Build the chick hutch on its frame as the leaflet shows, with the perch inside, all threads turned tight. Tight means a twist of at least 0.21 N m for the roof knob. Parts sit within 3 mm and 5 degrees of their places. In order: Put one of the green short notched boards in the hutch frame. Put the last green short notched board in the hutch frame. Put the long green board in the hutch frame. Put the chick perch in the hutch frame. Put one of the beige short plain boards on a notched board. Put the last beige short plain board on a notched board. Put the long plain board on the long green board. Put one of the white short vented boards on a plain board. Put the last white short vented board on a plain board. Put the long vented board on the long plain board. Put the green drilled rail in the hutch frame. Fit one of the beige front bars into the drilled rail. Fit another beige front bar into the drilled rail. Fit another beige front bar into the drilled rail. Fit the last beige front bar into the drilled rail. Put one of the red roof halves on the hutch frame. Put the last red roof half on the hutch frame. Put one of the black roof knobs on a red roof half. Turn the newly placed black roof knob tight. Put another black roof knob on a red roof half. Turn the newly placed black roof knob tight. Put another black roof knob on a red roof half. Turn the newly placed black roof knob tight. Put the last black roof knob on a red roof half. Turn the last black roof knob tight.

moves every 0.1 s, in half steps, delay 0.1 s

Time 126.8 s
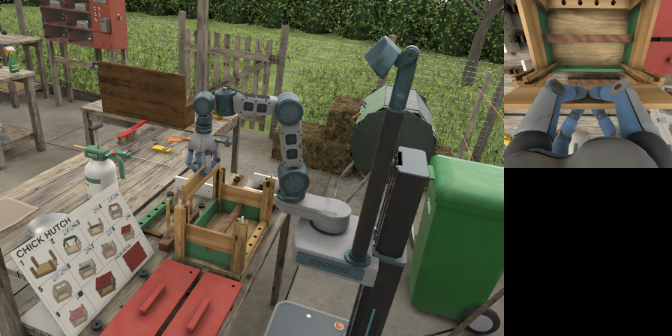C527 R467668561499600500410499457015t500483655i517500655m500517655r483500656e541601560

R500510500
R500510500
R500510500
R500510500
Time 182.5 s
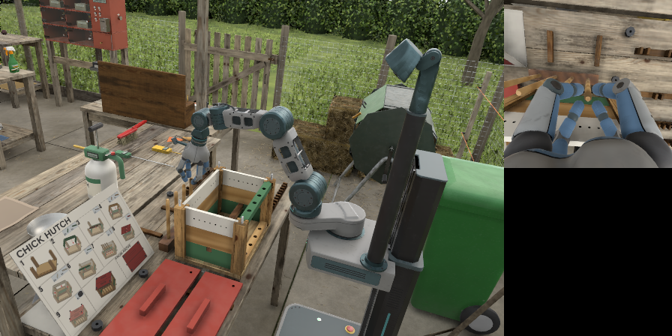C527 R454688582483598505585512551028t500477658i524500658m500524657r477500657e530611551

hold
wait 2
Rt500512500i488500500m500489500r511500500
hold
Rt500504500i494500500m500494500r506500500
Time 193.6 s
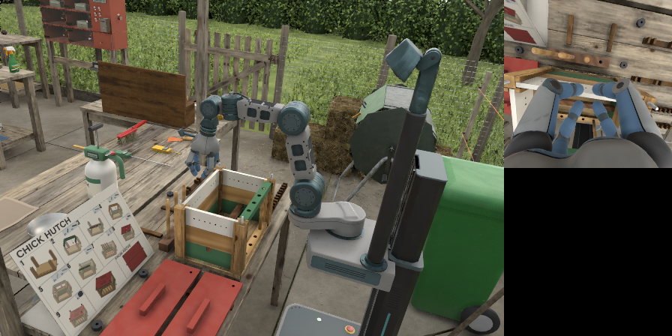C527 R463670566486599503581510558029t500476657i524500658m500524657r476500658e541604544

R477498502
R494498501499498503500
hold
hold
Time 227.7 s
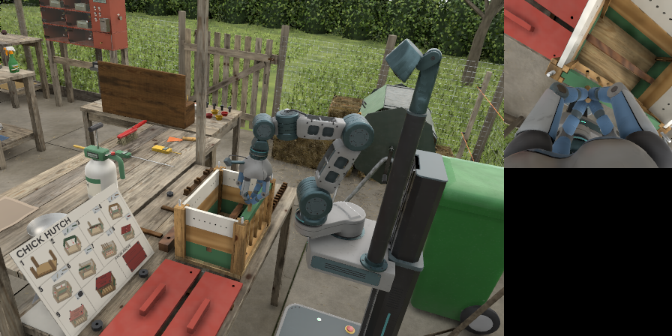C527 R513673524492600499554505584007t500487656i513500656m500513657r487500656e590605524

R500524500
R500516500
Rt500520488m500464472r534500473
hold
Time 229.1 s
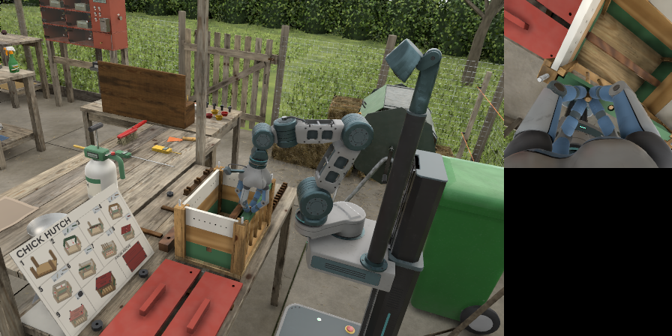C527 R513679524492600499554505584016t500482656i518500656m500517657r482500657e590604524

Rm500508501
Rm500506501r499500501
R500498500
R500494500i501500500m500503501
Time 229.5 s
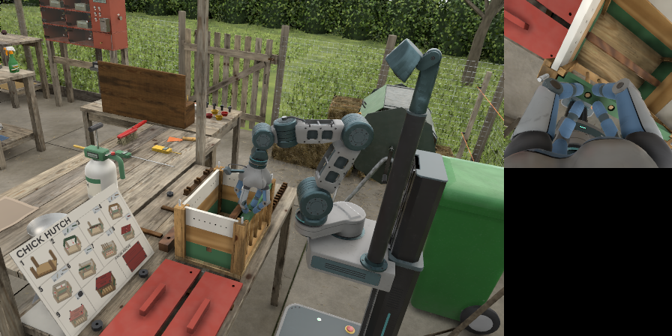C527 R513679524492600499554505584030t500476657i523500657m500525657r476500657e590604524

R500488500m500500501
R501486502m500497500
hold
R500498500m500497500
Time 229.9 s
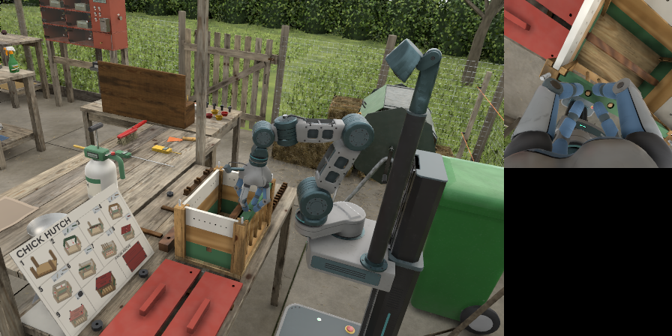C527 R513677524492600499554505584032t500476657i524500657m500527658r476500658e590605524

hold
hold
R496480491500492500500t500491500i509500500m500509500r491500500
R490462478500480500500m500509500
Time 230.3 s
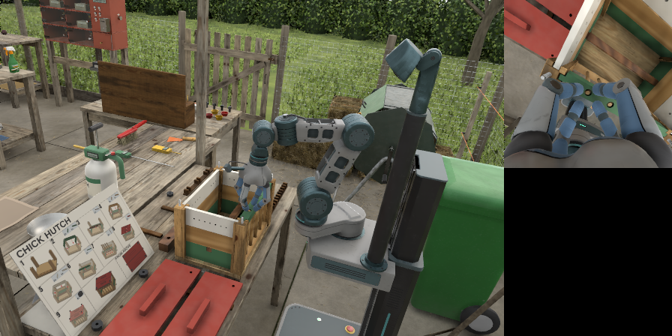C527 R513676524492600499554505584029t500476657i524500657m500524658r476500658e590605524

R482458454502462499500
R473464433504444498500
R469470426504438498500
R469476426504436498500
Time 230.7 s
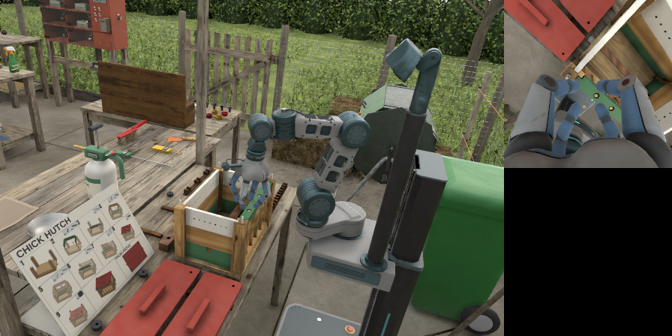C527 R508667512493600499523503597047t500467657i533500657m500533658r468500658e583602525

R471482430502436499500
R472488432502438499500
R473494435502438499500
R472500438502438499500
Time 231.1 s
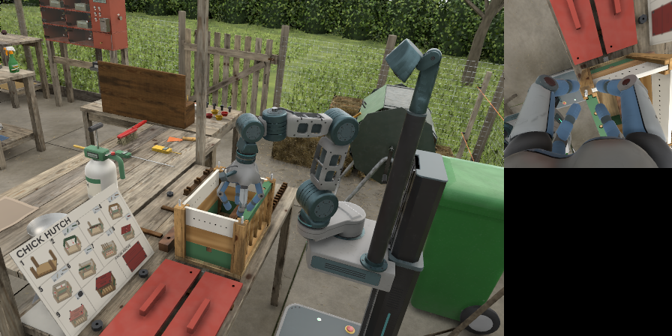C527 R503664499495600498482501598047t500467657i533500657m500533658r467500658e574601523

R473510440502436499500
R473520440503436501500
R474530437501438502500
R474538437500438500500
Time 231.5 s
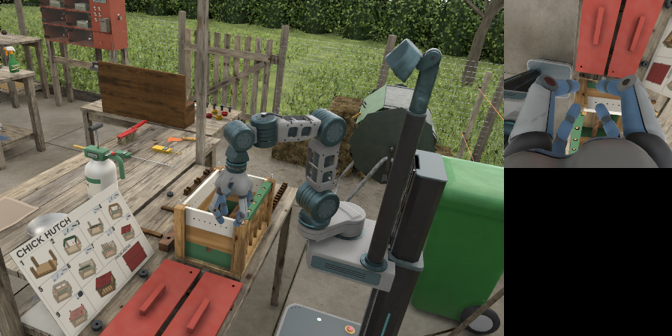C527 R497666485497600499438499578047t500467657i533500657m500533658r467500658e564601518

R472548438502438499500
R475554439502438499500
R476556441500438500500
R476554445500436500500
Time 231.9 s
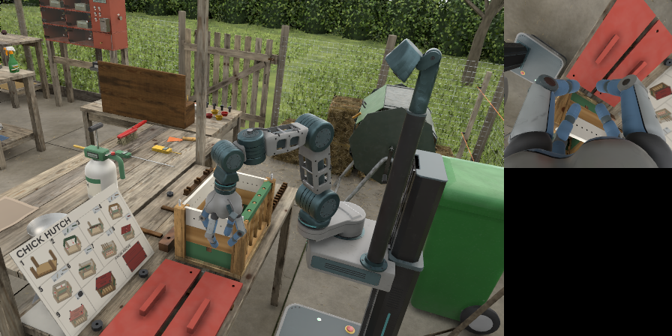C527 R491676471498600499409499541047t500467657i533500657m500533658r467500658e553603510

R476554447500436500500
R477556444500438500500
R477554444500438500500
R479552448502440499500
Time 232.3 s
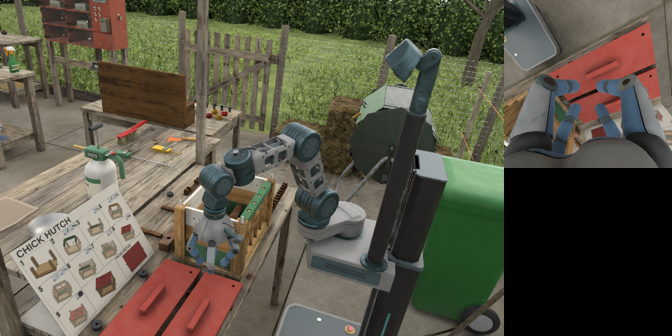C527 R486688459499600500400499495047t500467657i533500657m500533658r467500658e543609502

R483542457500452500500
R487530471500466500500
R494514487498482501500
R498504496
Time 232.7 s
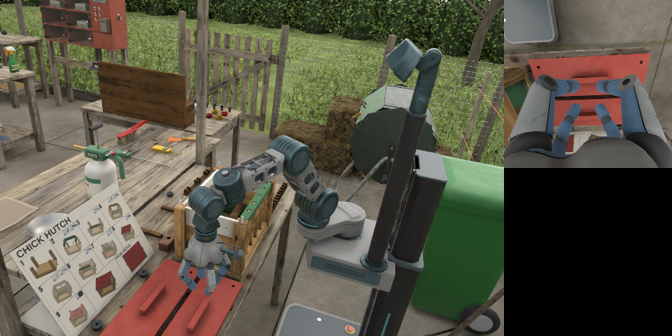C527 R482697449500600501409501459047t500467657i533500657m500533658r467500658e536616494

hold
R501498502500500500500
hold
hold
hold
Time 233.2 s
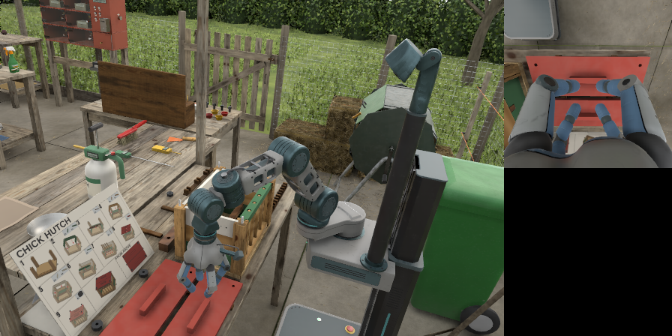C527 R482698449500600500410500456047t500467657i533500657m500533658r467500658e536616494

hold
B504500500
R500500500 B514500500
B522500500
R495502502 B521500500
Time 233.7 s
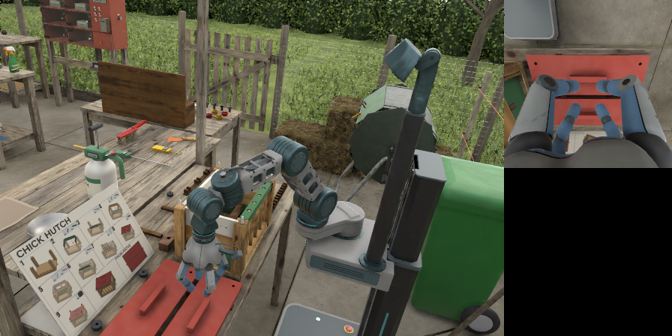C527 R480698449500600500410500456047t500467657i533500657m500533658r467500658e533616495

hold
hold
hold
hold
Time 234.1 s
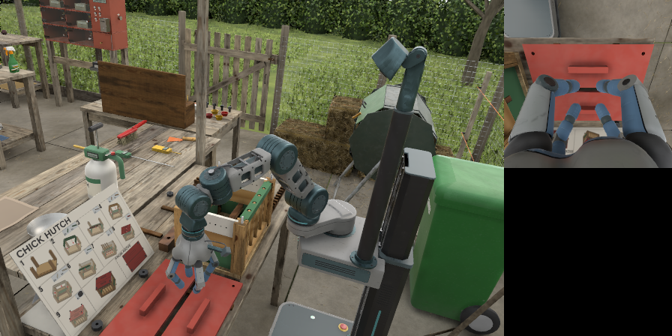C527 R475698452500600500410500457047t500467657i533500657m500533658r467500658e528616497

hold
hold
R502502499
R504518498
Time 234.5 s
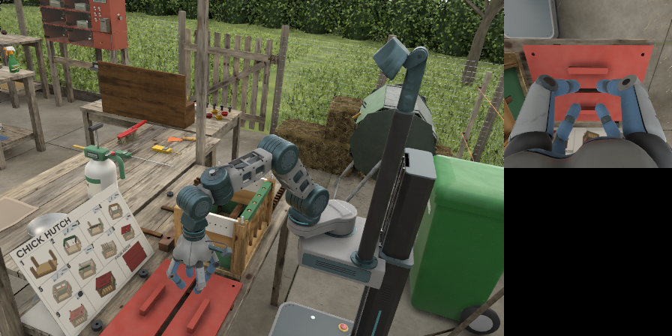C527 R475698451500600500410500456047t500467657i533500657m500533658r467500658e528616497

R508538499
R514562496
R517580495
R515580495
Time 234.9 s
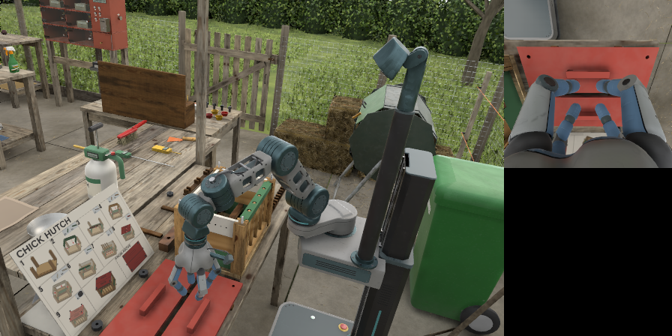C527 R476706451500600500410500457047t500467657i533500657m500533658r467500658e528617496

R512570497
R506562499
R502556499
R500546500
